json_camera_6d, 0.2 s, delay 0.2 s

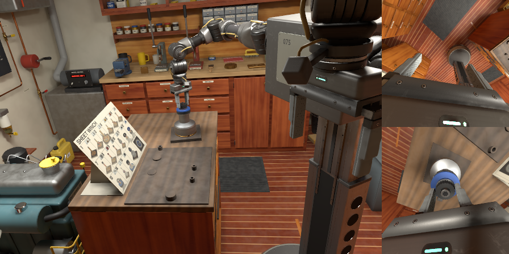R -44 -124 1561, 8 89 44, -79 33 -51, 46. L 196 28 420, 9 89 44, -39 -38 84, 110. Base. Camera 771, -9 -89 -44
{"right": {"position": [-0.044, -0.124, 1.561], "rotation": [0.605, 0.309, -0.734, -0.792, 0.331, -0.514], "gripper": 0.046}, "left": {"position": [0.196, 0.028, 0.420], "rotation": [-0.918, 0.244, -0.314, -0.388, -0.381, 0.839], "gripper": 0.110}, "base": [0.000, 0.000, 0.000]}

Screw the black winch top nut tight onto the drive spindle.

{"right": {"position": [-0.045, -0.125, 1.561], "rotation": [0.588, 0.316, -0.745, -0.805, 0.325, -0.497], "gripper": 0.053}, "left": {"position": [0.196, 0.028, 0.420], "rotation": [-0.918, 0.244, -0.314, -0.388, -0.381, 0.839], "gripper": 0.110}, "base": [0.000, 0.000, 0.000]}
